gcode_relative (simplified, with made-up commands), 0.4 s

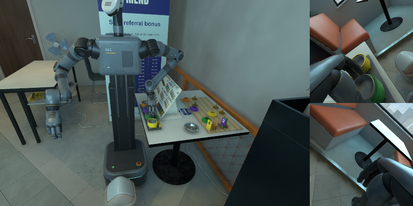R 374 -369 870, -1 -2 -100, 100 9 -1, 34, tips 17 22 123, 26 72 125, 6 72 124, -13 40 67. L 140 209 820, 0 -1 -100, -100 -9 0, 57, tips 16 -10 123, 27 -84 125, 6 -83 125, -13 -42 57. Base. Camera 1183 -6 1484, -85 21 -48, 21 98 5

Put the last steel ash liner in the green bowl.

T1 G91 G1 X0.0 Y0.0 Z0.0 A0.0 B0.0 C0.0 S34.5
T2 G91 G1 X-0.3 Y-0.3 Z10.2 A0.0 B0.0 C0.0 S61.4
T2 M100 (thumb) -1.0 11.1 0.1
T2 M100 (index) 0.0 -6.1 0.0
T2 M100 (middle) 0.0 -6.6 0.2
T2 M100 (ring) -0.1 1.4 1.3
